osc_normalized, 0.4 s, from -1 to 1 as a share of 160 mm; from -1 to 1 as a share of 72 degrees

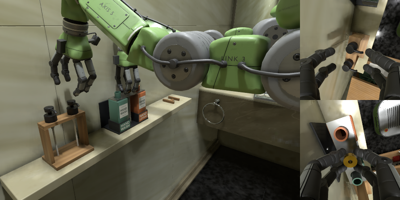R 601 -7 155, 0 0 -100, -97 25 0, 13, tips 18 -15 147, 18 14 147, -18 15 147, -18 -14 147. L 586 233 232, 31 2 -95, -94 -15 -31, 59, tips 18 37 146, 18 -38 147, -18 -37 147, -18 37 146. Base. Camera 67 532 386, 58 -74 -35, -79 -61 -1

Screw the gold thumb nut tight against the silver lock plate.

[0.000, 0.000, 0.000, 0.000, 0.000, 0.581, 0.79, 0.000, 0.000, 0.000, 0.000, 0.000, 0.000, 0.000, 0.000, 0.000, 0.000, 0.000, 0.000, 0.000, 0.000, 0.000, 0.000, 0.000, 0.000, 0.07, 0.000, 0.000, 0.000, 0.000, 0.000, 0.000, 0.000, 0.000, 0.000, 0.000, 0.000, 0.000, 0.000, 0.000, 0.000]
